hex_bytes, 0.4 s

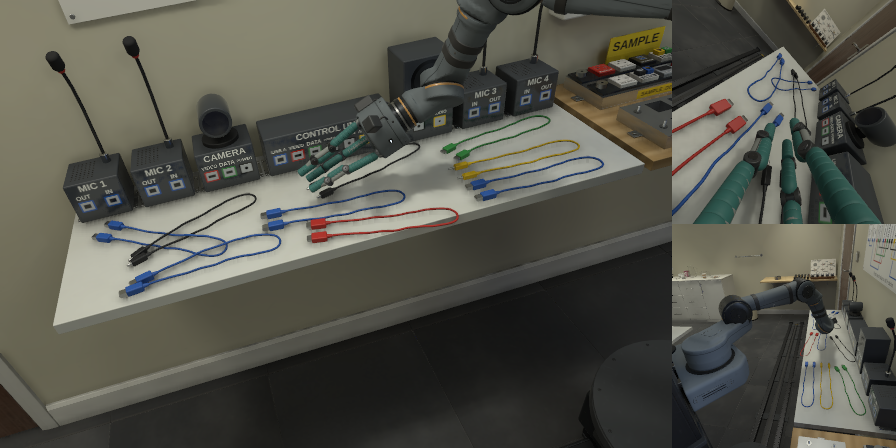R -108 551 833, -87 45 -18, -44 -89 -9, 28. Base. Camera 1389, -7 63 78, 99 11 0

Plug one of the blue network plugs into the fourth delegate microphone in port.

80078497E7F58097FAC8C800800800
